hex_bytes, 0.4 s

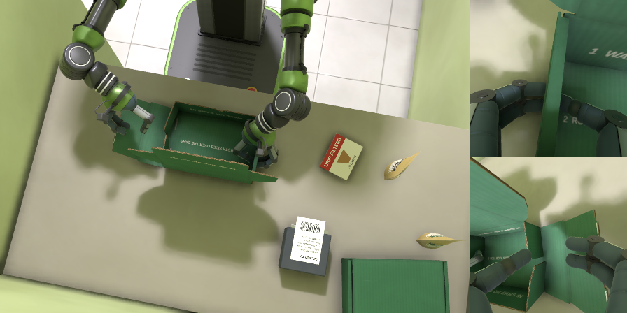R -268 1255 298, 21 80 -56, -92 36 16, 40, tips 0 -29 130, 12 28 131, -12 28 131. L 52 1364 229, -7 81 -58, -99 0 12, 4, tips 0 10 127, 12 -10 130, -12 -11 130. Base. Camera 1383, 0 98 18, 100 0 0

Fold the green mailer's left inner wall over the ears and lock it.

80B81975D8947058F4AF28008008008008008008008008007F55EB810800800800FF7800800800800800800800800800800800800
